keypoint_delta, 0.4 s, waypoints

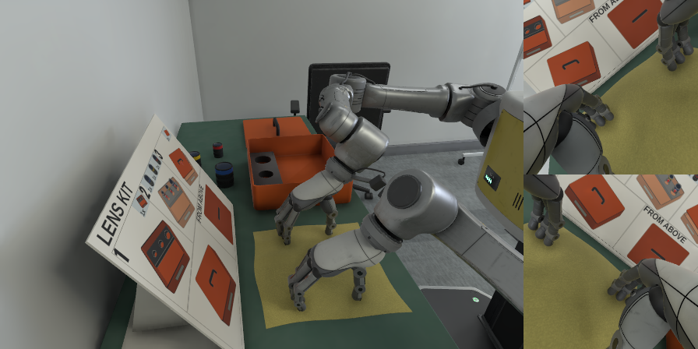R 88 465 551, -2 100 -1, -99 -2 -16, 83, tips 11 1 134, 25 100 136, 6 101 135, -11 99 131. L 104 465 392, -1 100 0, 100 1 2, 83, tips 11 -1 134, 25 -101 135, 6 -101 135, -11 -101 131. Base. Camera 1300, -2 49 87, 100 3 0

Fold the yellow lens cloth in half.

R500502500479499496519500503t500507500i500497500m500495500r500495500 L500502500504500500495500500t499500500i500500500m500501500r500500500 B500500500
